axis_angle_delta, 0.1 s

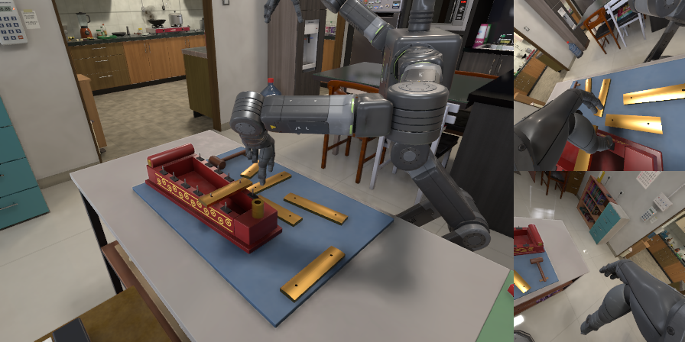R 436 -29 477, 0 0 -100, 100 0 0, 96, tips 15 -12 123, 21 106 124, 4 106 125, -13 107 122, -28 104 102. L 379 453 138, 0 0 -100, -8 100 0, 54, tips 15 -12 125, 24 -81 126, 6 -82 125, -10 -40 66, -21 -39 60. Base. Camera 209 1125 532, 24 -84 -49, -96 -27 -1

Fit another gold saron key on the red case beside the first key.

right position: 0.0 0.0 0.0
left position: -1.3 -0.6 -1.7; rotation: -0.01 0.00 -1.00 10.0; thumb: 0.0 0.0 0.0; index: 0.0 0.0 0.0; middle: 0.0 0.1 0.0; ring: 0.0 0.0 0.0; little: 0.0 0.0 -0.1
base: 0.0 0.0 0.0
